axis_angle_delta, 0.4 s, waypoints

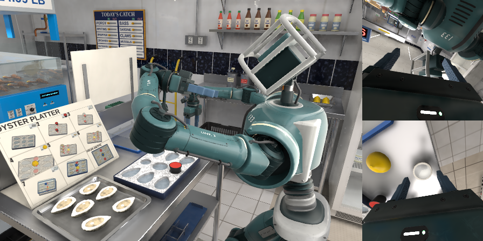R 521 -346 54, -1 0 -100, -18 -98 0, 70. L 226 157 392, -97 -19 -18, 23 -94 -24, 110. Base. Camera -37 861 576, 43 -83 -34, -88 -47 2

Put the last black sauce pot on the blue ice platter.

right position: 0.0 0.0 0.0
left position: 1.1 2.3 -1.8; rotation: -0.80 0.48 0.34 8.9
base: 0.0 0.0 0.0
